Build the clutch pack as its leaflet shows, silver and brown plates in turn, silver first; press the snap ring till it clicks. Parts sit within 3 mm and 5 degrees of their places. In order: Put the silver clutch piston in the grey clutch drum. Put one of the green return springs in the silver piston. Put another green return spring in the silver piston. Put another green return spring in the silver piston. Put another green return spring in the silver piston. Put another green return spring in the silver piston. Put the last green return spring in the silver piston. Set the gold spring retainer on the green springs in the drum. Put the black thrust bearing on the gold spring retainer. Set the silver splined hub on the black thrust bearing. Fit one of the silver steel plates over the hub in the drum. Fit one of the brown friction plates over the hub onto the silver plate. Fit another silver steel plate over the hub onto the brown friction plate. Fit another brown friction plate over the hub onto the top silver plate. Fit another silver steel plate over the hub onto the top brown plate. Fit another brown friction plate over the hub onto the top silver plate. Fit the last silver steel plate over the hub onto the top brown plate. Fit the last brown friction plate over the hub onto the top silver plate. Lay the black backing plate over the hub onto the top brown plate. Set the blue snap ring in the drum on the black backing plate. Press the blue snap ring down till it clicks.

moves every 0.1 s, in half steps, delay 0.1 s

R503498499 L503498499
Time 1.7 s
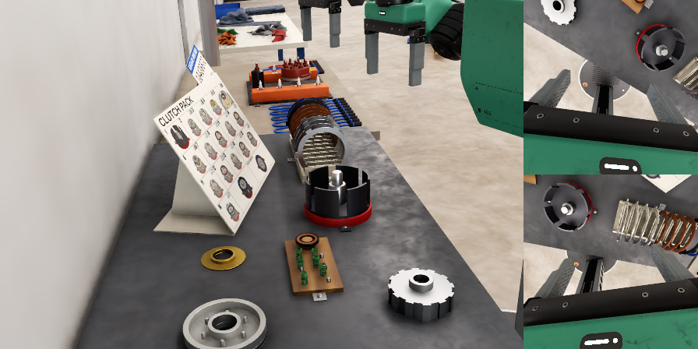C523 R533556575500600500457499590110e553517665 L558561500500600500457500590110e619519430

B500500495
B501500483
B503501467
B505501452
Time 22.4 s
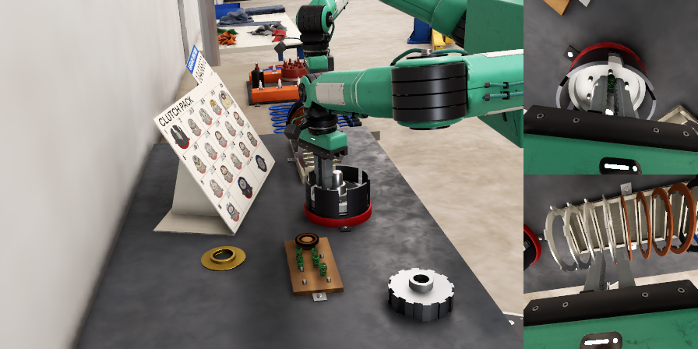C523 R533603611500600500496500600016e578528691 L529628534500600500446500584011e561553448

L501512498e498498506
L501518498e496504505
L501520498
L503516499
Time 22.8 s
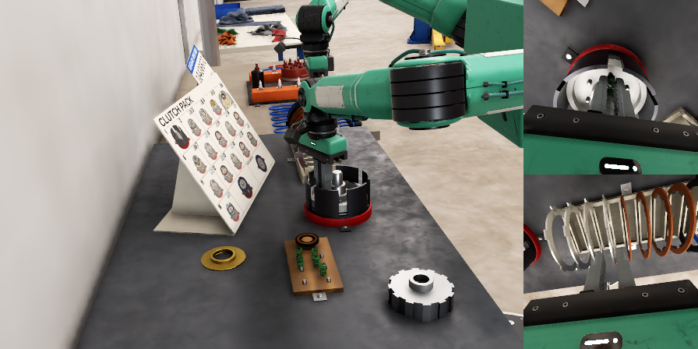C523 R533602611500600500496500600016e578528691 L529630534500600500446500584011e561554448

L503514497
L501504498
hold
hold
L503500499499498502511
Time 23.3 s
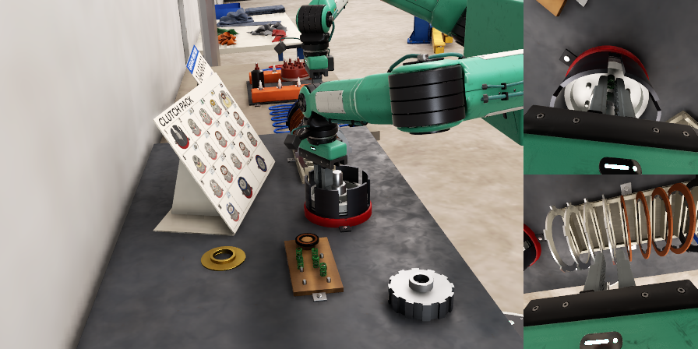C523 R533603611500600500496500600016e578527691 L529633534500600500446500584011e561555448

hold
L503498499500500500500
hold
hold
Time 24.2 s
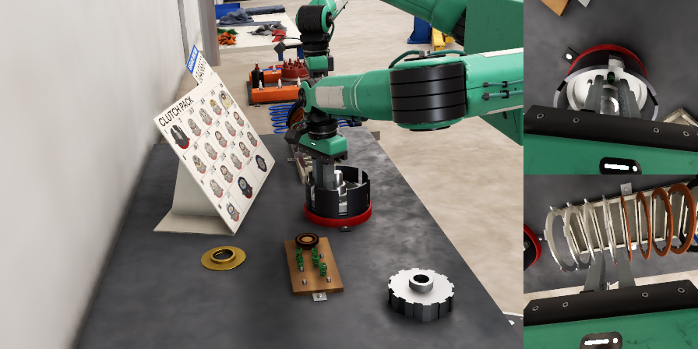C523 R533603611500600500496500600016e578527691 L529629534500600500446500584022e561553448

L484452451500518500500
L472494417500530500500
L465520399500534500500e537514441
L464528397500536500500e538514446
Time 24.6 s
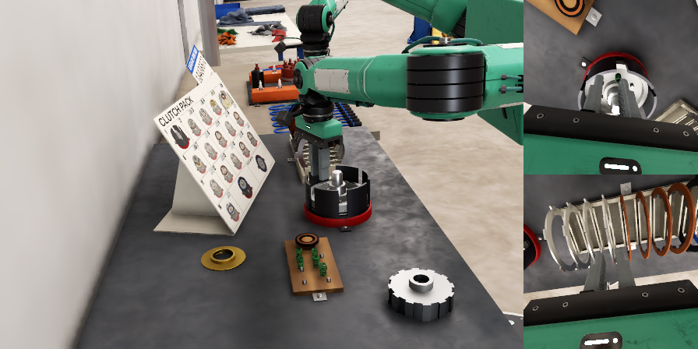C523 R533603611500600500496500600016e578527691 L526619524500600500457500590022e566550441

L467532402500536500500
L466534404500536500500
L466536404499536502500
L467536406499534502500
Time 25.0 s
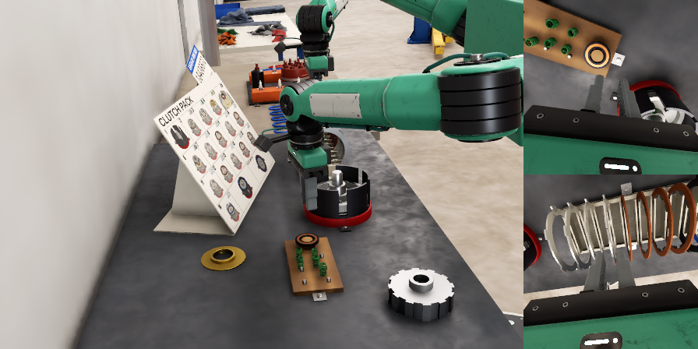C523 R533602611500600500496500600016e578527691 L518626503500600500482500598022e574553430

L475530424500528500500
L484518447500520500500
L493508474497512501500
L498502493497504501500
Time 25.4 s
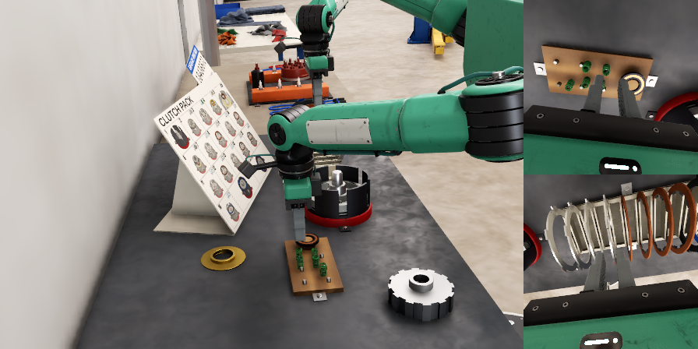C523 R533602611500600500496500600016e578527691 L512632487500600501502499600022e579557424

hold
hold
hold
hold
L503506499
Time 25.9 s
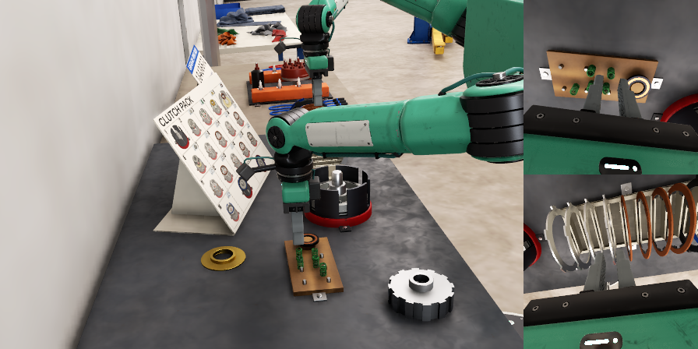C523 R533602611500600500496500600016e578527691 L512633486500600500504500600022e579558424

L503516499e497502503
L502526501
L500526500
L502522501
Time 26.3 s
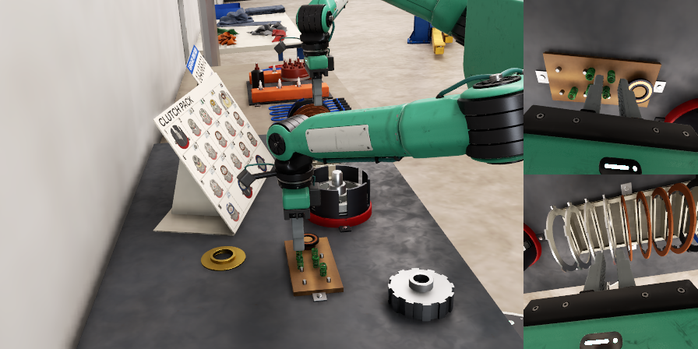C523 R533602611500600500496500600016e578527691 L512637486500600500504500600022e579558424

L502514501
hold
hold
L502498501500500500478
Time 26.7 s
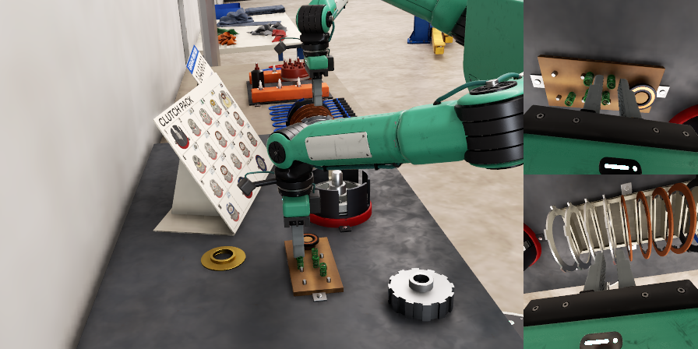C523 R533602611500600500496500600016e578527691 L511640486500600500504500600022e578560425

hold
hold
L503498499
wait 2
L503478499
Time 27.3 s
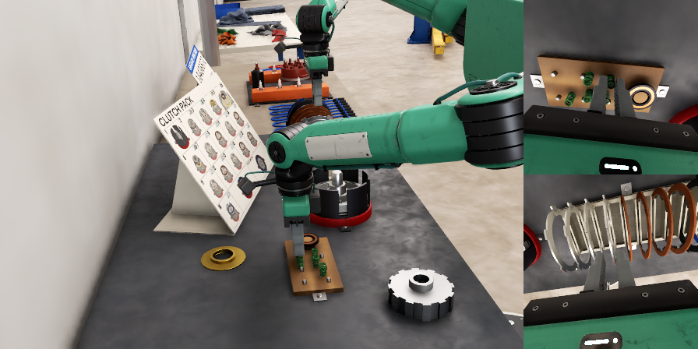C523 R533603611500600500496500600016e578527691 L511640486500600500504500600011e578560425

L503454503
L507434515
L514428535500502500500
L521438563500504500500
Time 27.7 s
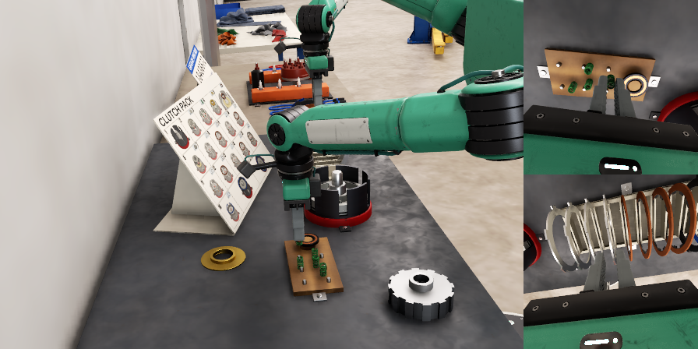C523 R533602611500600500496500600016e578527691 L512630488500600500504500600011e579557424

L527456587500504500500e466476539
L531466599500504500500e461478545
L533468600500504500500e459482551
L533468600501504498500e461482552
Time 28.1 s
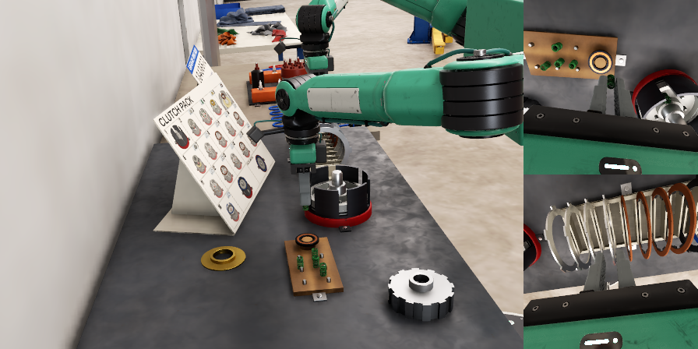C523 R533603611500600500496500600016e578527691 L517621506500600499507501600011e574551430

L535472601503504499500
L533474600502504501500
L535478601500506500500
L532486597500506500500
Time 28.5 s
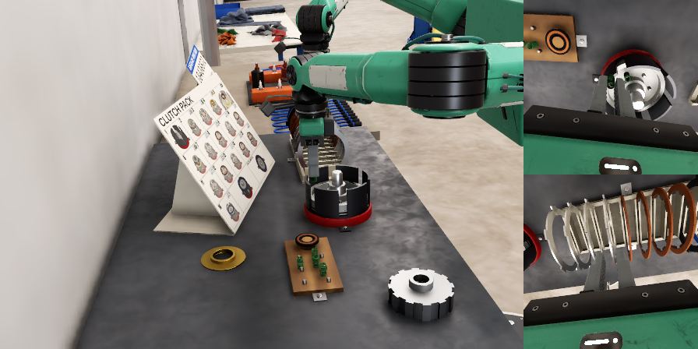C523 R533602611500600500496500600016e578527691 L524615527500600500510500600011e565548442

L529502588
L519534556
L509562522e485532522
L504564501e493530508
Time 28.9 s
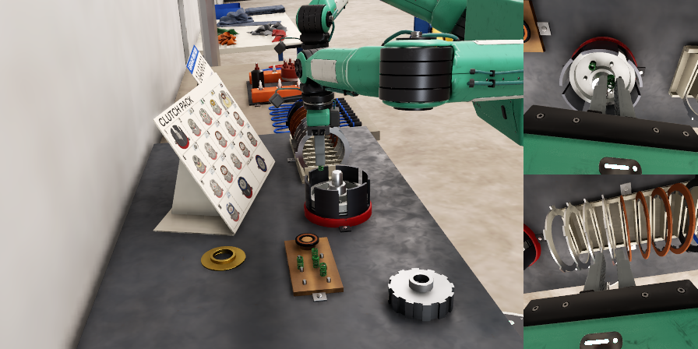C523 R533603611500600500496500600016e578527691 L529619543500600499512501599011e558548455

L503548497
L503524497
hold
hold
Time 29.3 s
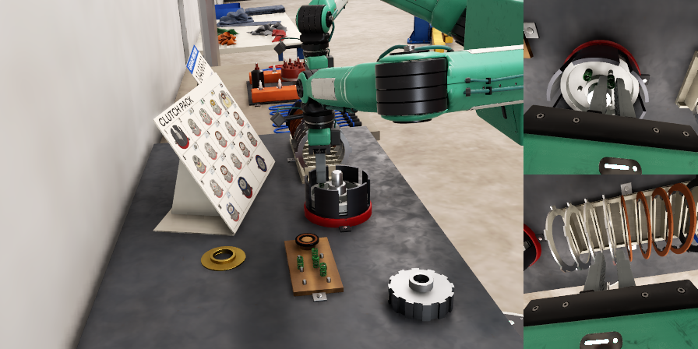C523 R533603611500600500496500600016e578527691 L529628543500600500512500599011e557553456

L503498499500502500500
hold
hold
L500504500
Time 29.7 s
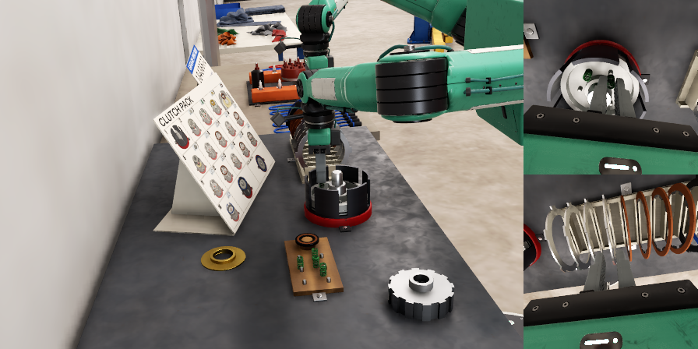C523 R533603611500600500496500600016e578527691 L529628543500600500513500599011e557553456

L500510500
L500516500
L501520498
L501518498
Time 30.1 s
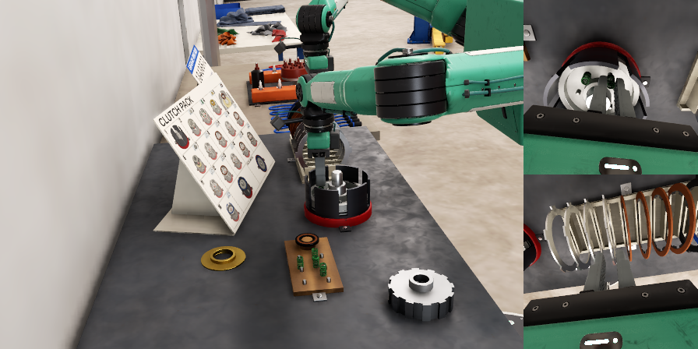C523 R533603611500600500496500600016e578527691 L528631543500600500513500599011e557554456

L501512498
hold
hold
hold
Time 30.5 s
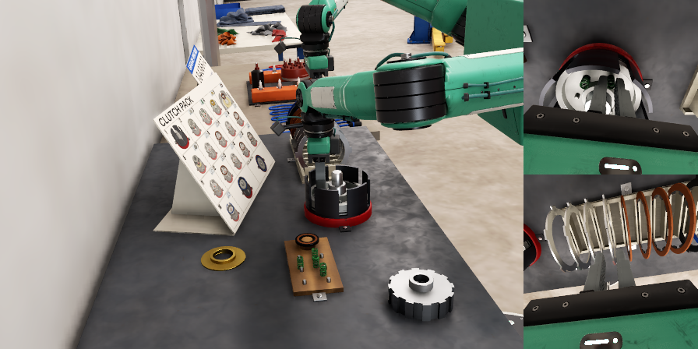C523 R533603611500600500496500600016e578527691 L528633543500600500513500599011e557556457

L503498499499500502511
hold
hold
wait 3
L501476498
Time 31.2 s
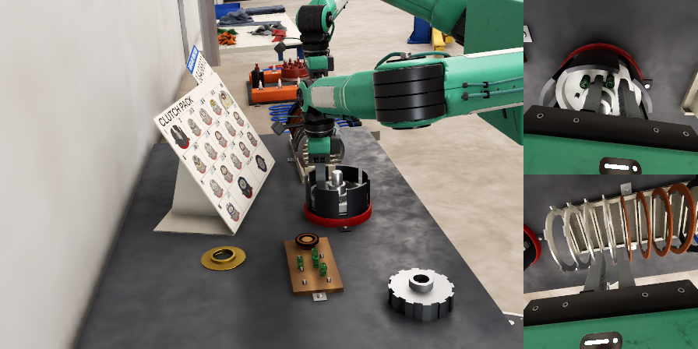C523 R533603611500600500496500600016e578527691 L528633543500600499513501599022e557556457

L501450498
L499428487
L496426471
L487452439
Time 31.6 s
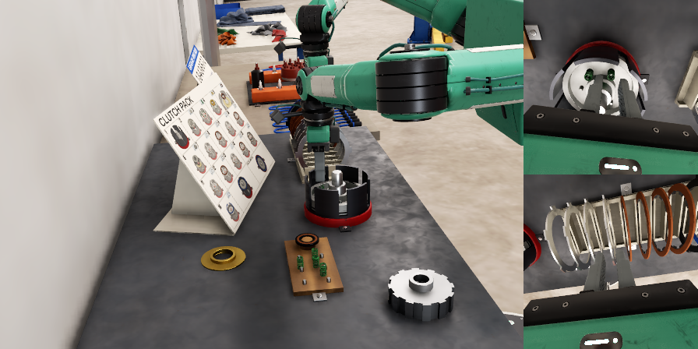C523 R533603611500600500496500600016e578527691 L528624542500600499513501599022e558552455

L479486409e536492432
L475510392
L473518389
L473524389
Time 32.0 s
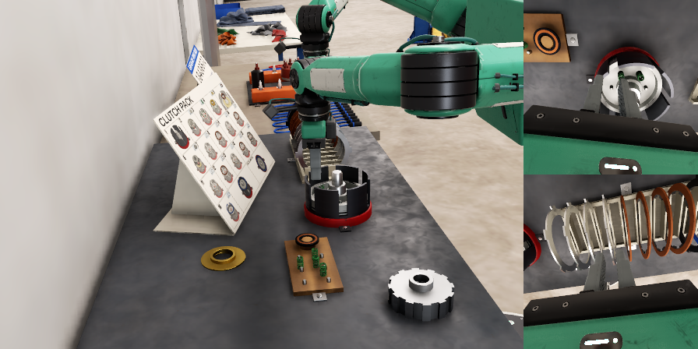C523 R533603611500600500496500600016e578527691 L524619526500600500513500599022e565549443

L475528392500500500500
L474530394
L474530394e539516455
L474530394e536512460
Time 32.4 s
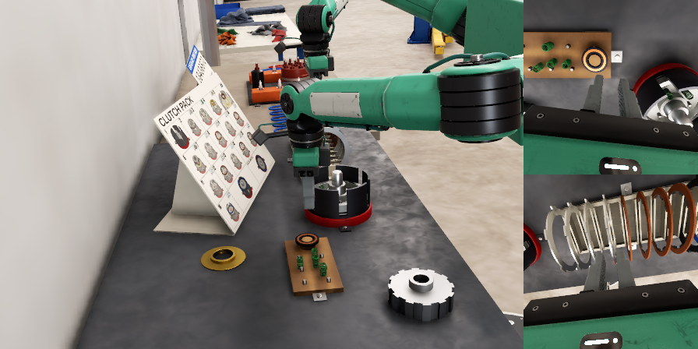C523 R533602611500600500496500600016e578527691 L518625503500600500513500599022e574553430

L475530396e535514464
L481524416e524512477
L486516441
L492506469
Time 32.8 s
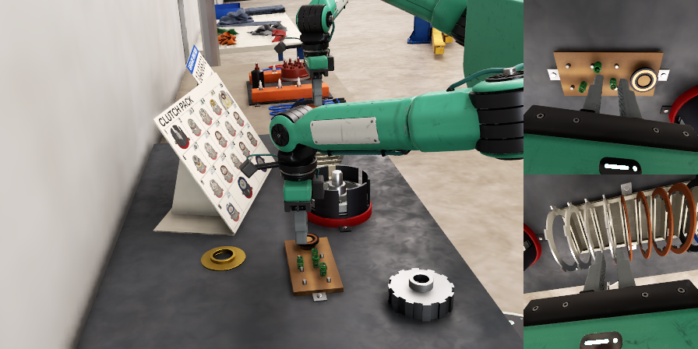C523 R533603611500600500496500600016e578527691 L513632482500600500513500599022e582556422

hold
hold
hold
hold
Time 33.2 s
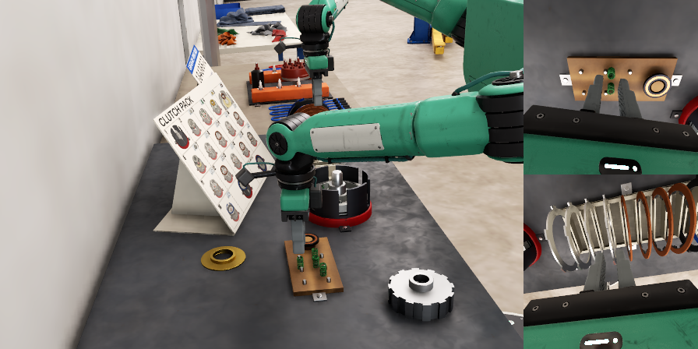C523 R533602611500600500496500600016e578527691 L512633478500600500513500599022e583556421

hold
L501498503
hold
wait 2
L502508501
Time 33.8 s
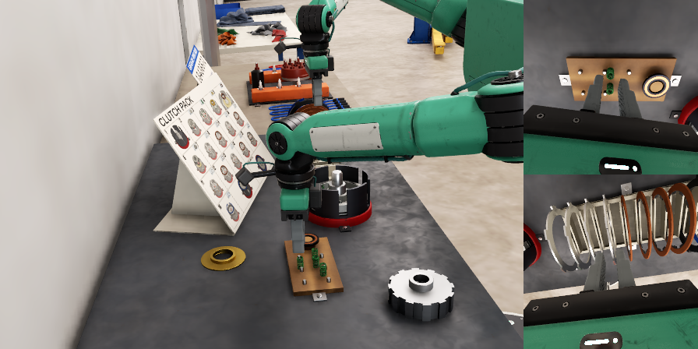C523 R533602611500600500496500600016e578527691 L511633478500600499513501599022e583556421

L502516501
L502524501
L502526501
L502524501
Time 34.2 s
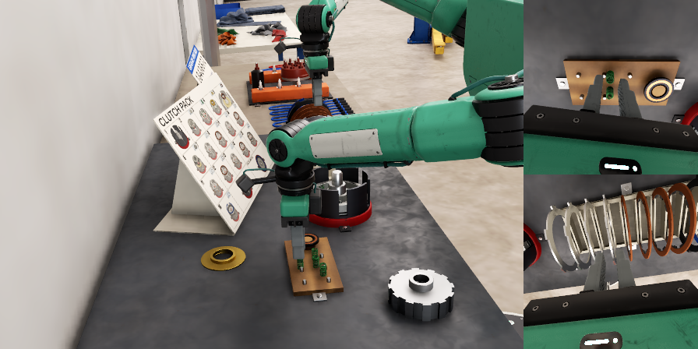C523 R533602611500600500496500600016e578527691 L511637478500600500513500599022e582558421

L503514499
hold
L502500501
L502498501502500501478
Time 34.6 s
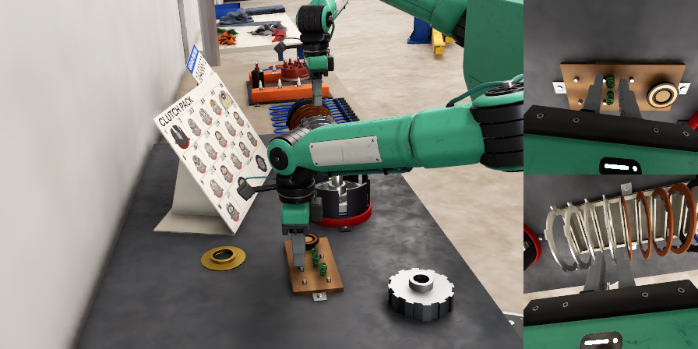C523 R533602611500600500496500600016e578527691 L511640478500600499513501599022e582560421

hold
hold
hold
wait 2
L502476501
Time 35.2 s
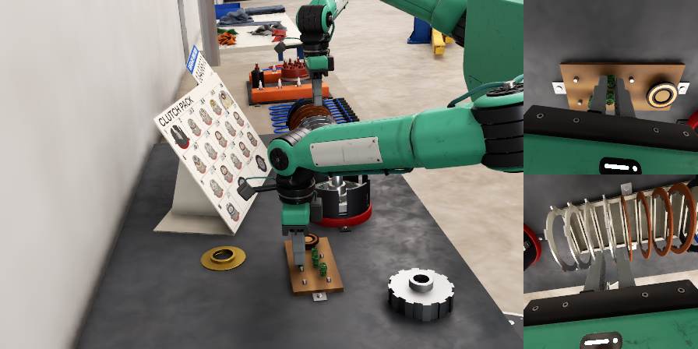C523 R533602611500600500496500600016e578527691 L511640478500600500513500599011e582560421

L505452504
L514432520
L526430540
L540442564
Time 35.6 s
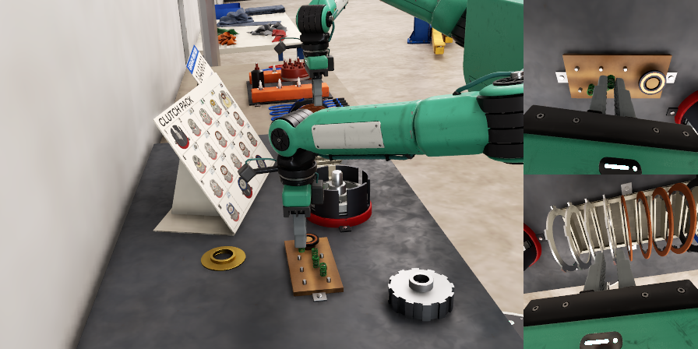C523 R533602611500600500496500600016e578527691 L513630481499600500513500599011e583557420

L553460586e480478520
L558470595e472478528
L559472597
L560474595
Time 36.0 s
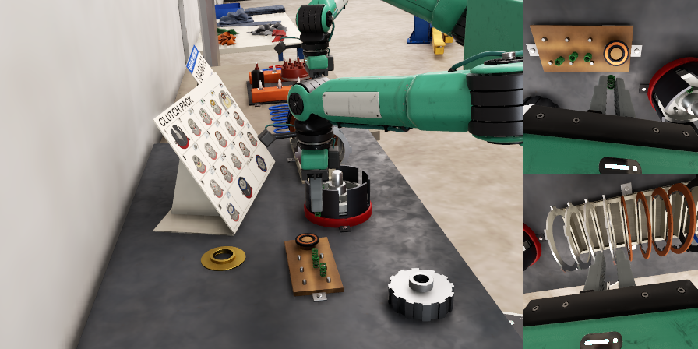C523 R533602611500600500496500600016e578527691 L523621499499600500513500599011e580551424

L560472595
L560474595
L561476598e457478558
L559482597
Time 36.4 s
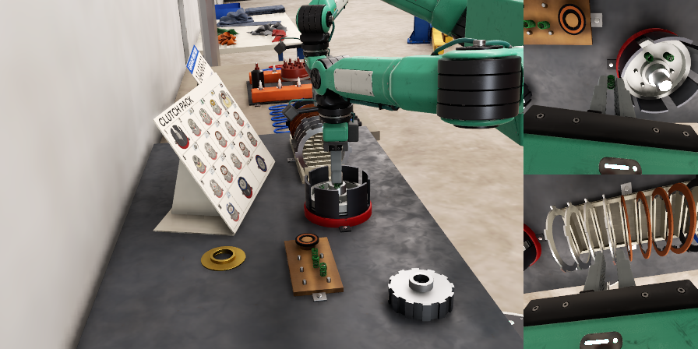C523 R533602611500600500496500600016e578527691 L536616519499600500513500599011e573548432

L556492590
L538528559
L518560526
L505566504
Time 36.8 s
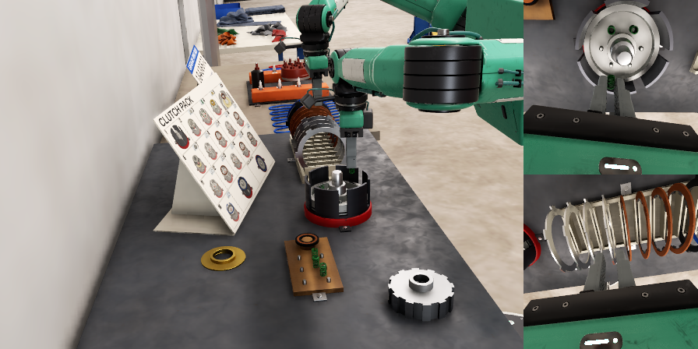C523 R533603611500600500496500600016e578527691 L545619535500600500513500599011e564546444

L503552497
L503528497
hold
hold
